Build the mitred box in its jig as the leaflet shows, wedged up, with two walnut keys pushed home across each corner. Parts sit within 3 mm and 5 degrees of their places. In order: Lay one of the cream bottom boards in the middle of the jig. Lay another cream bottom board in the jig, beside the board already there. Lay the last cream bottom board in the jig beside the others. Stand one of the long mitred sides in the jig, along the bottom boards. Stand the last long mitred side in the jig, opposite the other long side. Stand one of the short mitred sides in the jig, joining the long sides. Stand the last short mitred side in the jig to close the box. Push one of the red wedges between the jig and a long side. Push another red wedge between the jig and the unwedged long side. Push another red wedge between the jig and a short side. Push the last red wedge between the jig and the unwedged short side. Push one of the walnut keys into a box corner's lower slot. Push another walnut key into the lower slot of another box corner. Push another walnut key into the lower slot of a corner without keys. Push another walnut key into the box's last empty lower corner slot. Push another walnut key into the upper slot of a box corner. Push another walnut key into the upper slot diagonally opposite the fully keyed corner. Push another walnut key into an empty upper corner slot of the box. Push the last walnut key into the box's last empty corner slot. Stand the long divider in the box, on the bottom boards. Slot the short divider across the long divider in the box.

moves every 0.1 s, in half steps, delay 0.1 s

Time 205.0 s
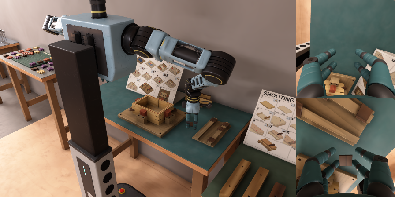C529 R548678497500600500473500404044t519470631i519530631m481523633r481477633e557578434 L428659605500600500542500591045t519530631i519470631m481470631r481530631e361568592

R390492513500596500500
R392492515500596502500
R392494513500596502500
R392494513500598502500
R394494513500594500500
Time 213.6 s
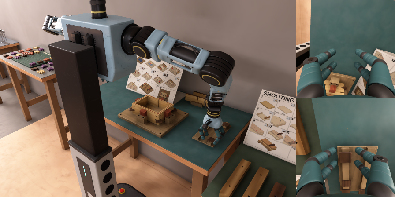C529 R570688477500600500423500564044t519470631i519530631m481531632r481470631e553576428 L428659605500600500542500591045t519530631i519470631m481470631r481530631e361568592

hold
hold
hold
Rm500492500r500508500
Rr500508501
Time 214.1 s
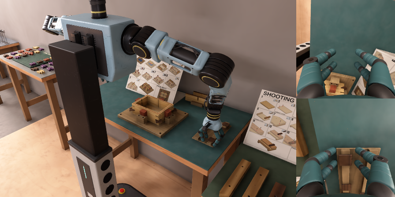C529 R570690477500600500423500564044t519470631i519530631m481530632r481470631e554578429 L428659605500600500542500591045t519530631i519470631m481470631r481530631e361568592

Rm500491500r500508501
Rm500491500r500508500
Rm500492500r500509499
Rm500491500r500510499
Rm500490499
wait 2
R498498498
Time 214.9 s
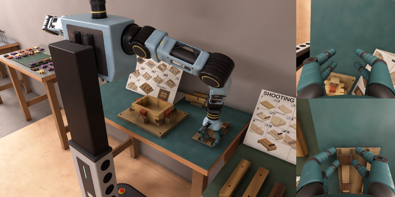C529 R570690477500600500423500564044t519470631i519530631m481523634r481477633e554578429 L428659605500600500542500591045t519530631i519470631m481470631r481530631e361568592

R498494498
R498486498
R492474503500498500500
R452452518500482500500
R409436536500464500500
R369436551500450500500
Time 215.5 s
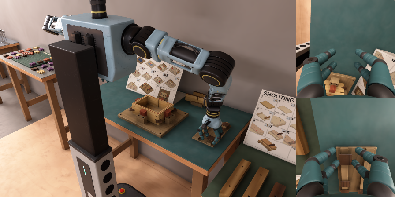C529 R568686478500600500422500562044t519470631i519530631m481523634r481477633e553575428 L428659605500600500542500591045t519530631i519470631m481470631r481530631e361568592

R350444559500446500500
R340456564500444500500e508526521
R336462566500442502500
R336466566502442502500
R340468562502444502500
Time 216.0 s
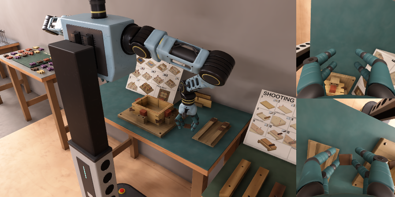C529 R539675490501600500404501529044t519470631i519530631m481523634r481477633e554577429 L428659605500600500542500591045t519530631i519470631m481470631r481530631e361568592

R352478557502448500500
R371492553500456500500e495592582
R411516548500470500500
R450534542
R479534528
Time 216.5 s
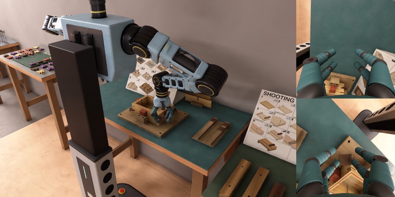C529 R511672502501600500400501495044t519470631i519530631m481523634r481477633e554594443 L428659605500600500542500591045t519530631i519470631m481470631r481530631e361568592

hold
hold
hold
hold
hold
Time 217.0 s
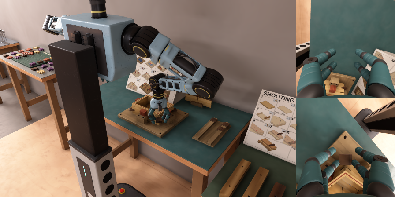C529 R508676506500600500400500493044t519470631i519530631m481523634r481477633e552599448 L428659605500600500542500591045t519530631i519470631m481470631r481530631e361568592

hold
hold
R502500496
hold
hold
hold
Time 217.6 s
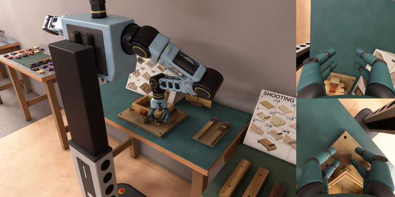C529 R508676506500600500400500493044t519470631i519530631m481523634r481477633e552599448 L428659605500600500542500591045t519530631i519470631m481470631r481530631e361568592

hold
R500500500
R500500502
R500500504
R499498506
R499498506
hold
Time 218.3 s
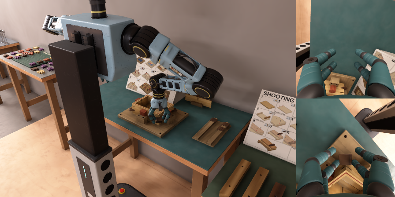C529 R508676506500600500400500493044t519470631i519530631m481523634r481477633e552599448 L428659605500600500542500591045t519530631i519470631m481470631r481530631e361568592

R498500504
R498500504
R500500504
R499500506
R499500508
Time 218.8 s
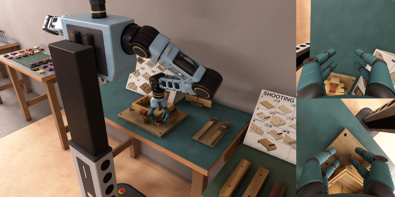C529 R508676508500600500400500493044t519470631i519530631m481523634r481477633e552599449 L428659605500600500542500591045t519530631i519470631m481470631r481530631e361568592

R499500510
R499500510
R499500510
R499500510
R499500508
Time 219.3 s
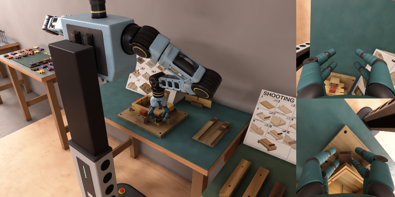C529 R508676510500600500400500493044t519470631i519530631m481523634r481477633e552601451 L428659605500600500542500591045t519530631i519470631m481470631r481530631e361568592

R499500506
hold
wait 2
Rm500493499r500507499
Rm500498500r500502500
R498498498t500499500i500501500m500501500r500499500
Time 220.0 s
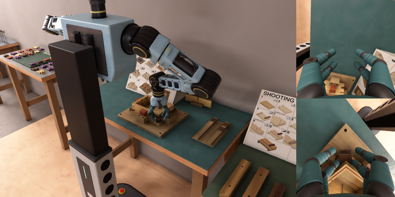C529 R508676511500600500400500493044t519470631i519530631m481523634r481477634e552601452 L428659605500600500542500591045t519530631i519470631m481470631r481530631e361568592

R498494496t500496500i500504500m500503499r500497499
R499484492t500497500i500503500m500504499r500496499
R501470490500498500500t500501500i500499500
R515446487500490500500m500508499r500491499
R533430487500476502500m500506498r500494499
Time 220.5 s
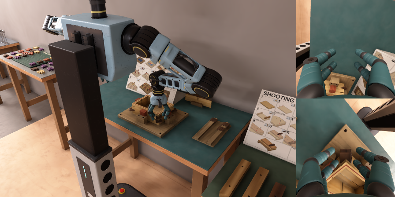C529 R508673510500600500400500492048t519468631i519532631m481527633r481473633e552600451 L428659605500600500542500591045t519530631i519470631m481470631r481530631e361568592

R569446490500450500500m500503498r500497499
R599478497500426500500m500500499r500501499
R622504501500410500500m500498499
R630514503500404500500
R634516504500402500500
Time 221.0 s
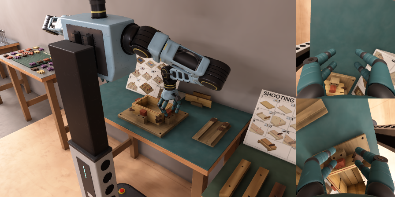C529 R525667510500600500413500451045t519469631i519530631m481531631r481469632e557589445 L428659605500600500542500591045t519530631i519470631m481470631r481530631e361568592

R634516504502402500500
R632516504502400500500
R632518504502400498500
R632518504502400498500
R634518504502400498500e510490519
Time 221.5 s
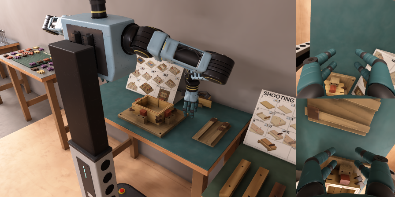C529 R553671511499600500466499406045t519469631i519530631m481530631r481469631e559582442 L428659605500600500542500591045t519530631i519470631m481470631r481530631e361568592

R632518502502402498500
R632516504502400498500
R632516504502400498500
R632516504500400498500
R632516504500400498500
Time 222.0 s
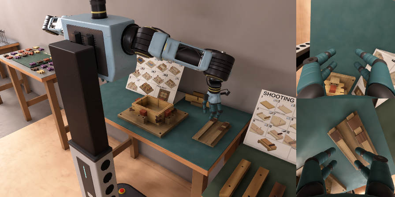C529 R581675512498600500535500406045t519469631i519530631m481530631r481469631e561582447 L428659605500600500542500591045t519530631i519470631m481470631r481530631e361568592

R624522505502406496500
R588540504502432496500
R548558500500462496500
R516550499
R502530498500494498500
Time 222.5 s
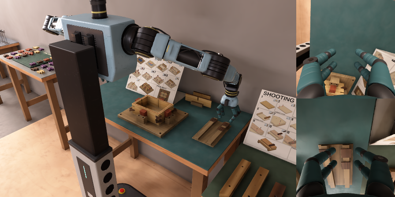C529 R600682513499600500576501435045t519469631i519530631m481530631r481469631e561587460 L428659605500600500542500591045t519530631i519470631m481470631r481530631e361568592

R496512498
hold
hold
hold
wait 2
R496498500
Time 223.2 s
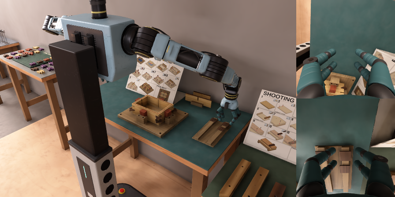C529 R600685513500600500577500436045t519469631i519530631m481530631r481469631e560589462 L428659605500600500542500591045t519530631i519470631m481470631r481530631e361568592

hold
hold
hold
R498512500
R498524500
R498530500
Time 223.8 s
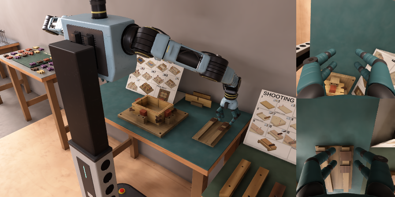C529 R600685513500600500577500436045t519469631i519530631m481530631r481469631e560589462 L428659605500600500542500591045t519530631i519470631m481470631r481530631e361568592

R498528500
hold
R498508498
hold
hold
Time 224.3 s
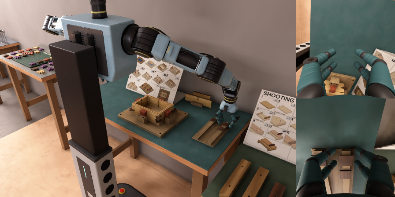C529 R600690513499600500577500436045t519469631i519530631m481530631r481469631e559592465 L428659605500600500542500591045t519530631i519470631m481470631r481530631e361568592

hold
Rm500493501r500509500
hold
Rm500493501r500509500
Rm500492500r500509500
Rm500491500r500508500
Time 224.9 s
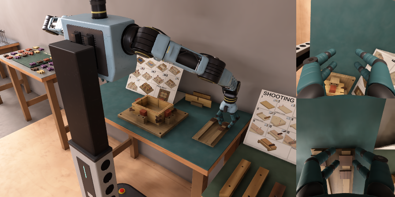C529 R600690513500600500577500436045t519469631i519530631m481525632r481477632e559592465 L428659605500600500542500591045t519530631i519470631m481470631r481530631e361568592

Rm500491499r500509499
Rm500490499r500510499
Rr500510498
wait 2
R498498498
R498494498
R500484498
R494472503500498498500
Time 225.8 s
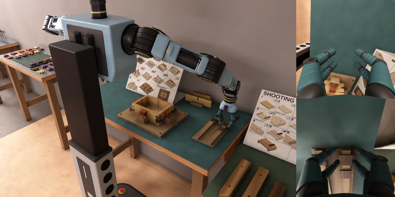C529 R600690513500600500577500436045t519469631i519530631m481524634r481478633e559592465 L428659605500600500542500591045t519530631i519470631m481470631r481530631e361568592

R460452525500492500500
R419438549500482500500
R390430569500476500500
R377430578500474500500
R368442585500472502500
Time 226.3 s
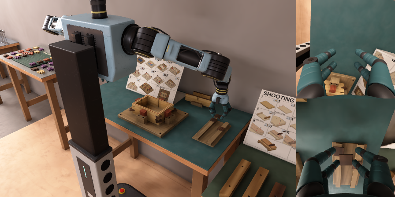C529 R588679521501600500583499444045t519469631i519530631m481524634r481478633e561587460 L428659605500600500542500591045t519530631i519470631m481470631r481530631e361568592

R364456586500472502500
R360468590500472502500e499504558
R358476590500472502500
R360478590500472502500
R358478588500472502500
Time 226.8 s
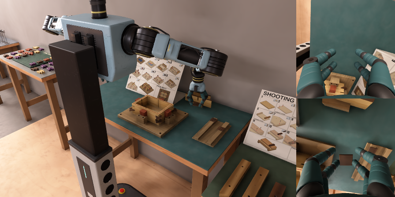C529 R557671542500600500593500463045t519469631i519530631m481524634r481478633e561587471 L428659605500600500542500591045t519530631i519470631m481470631r481530631e361568592

R360478590500472500500
R360478590500472500500
R360480588502472500500
R360480588502472500500
R360482588502472500500
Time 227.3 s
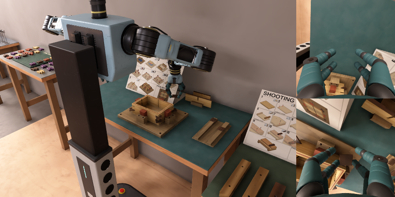C529 R528667561501600499598499482045t519469631i519530631m481524634r481478633e553591492 L428659605500600500542500591045t519530631i519470631m481470631r481530631e361568592

R360486588502472500500
R362498588502472502500
R364512586502474502500
R377528574502476500500
R397540557502480500500
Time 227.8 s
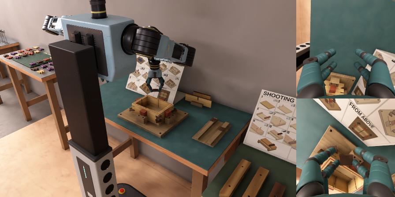C529 R503667578500600499600500500045t519469631i519530631m481524634r481478633e539592510 L427659605500600500542500591045t519530631i519470631m481470631r481530631e361568592

R434550524502486500500
R468552493
R492540481
hold
hold
